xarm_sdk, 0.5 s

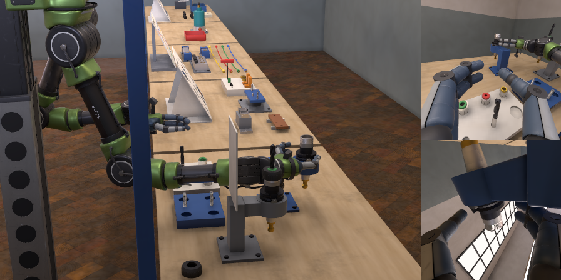R 725 -272 974, 65 76 1, -75 64 16, 79, tips 0 -49 145, 12 47 147, -12 47 147. L 406 -1 996, 86 -52 -3, -52 -86 -2, 24, tips 0 21 146, 12 -20 147, -12 -20 147. Base. Camera 152 -1965 1640, 16 93 -33, 98 -18 -1
right.set_servo_cartesian([725.1, -272.4, 974.3, 87.6, 81.0, 137.1])
right.set_gripper_position(535)
right.move_thumb(0.0, -49.2, 145.5)
right.move_index(11.5, 47.1, 146.6)
right.move_middle(-11.5, 47.5, 146.8)
left.set_servo_cartesian([405.6, -1.2, 995.6, -149.7, -87.7, -61.4])
left.set_gripper_position(163)
left.move_thumb(0.0, 21.4, 145.6)
left.move_index(11.5, -19.8, 146.6)
left.move_middle(-11.5, -20.0, 146.7)
base.move(0.0, 0.0, 0.0)

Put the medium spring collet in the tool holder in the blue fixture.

right.set_servo_cartesian([690.9, -244.5, 1009.3, 101.6, 51.7, 141.7])
right.set_gripper_position(341)
right.move_thumb(0.0, -33.2, 145.5)
right.move_index(11.5, 31.5, 146.6)
right.move_middle(-11.5, 31.8, 146.8)
left.set_servo_cartesian([349.1, 18.8, 949.9, -145.1, -86.8, -65.1])
left.set_gripper_position(176)
left.move_thumb(0.0, 22.6, 145.6)
left.move_index(11.5, -21.3, 146.6)
left.move_middle(-11.5, -21.3, 146.7)
base.move(0.0, -0.1, 0.0)
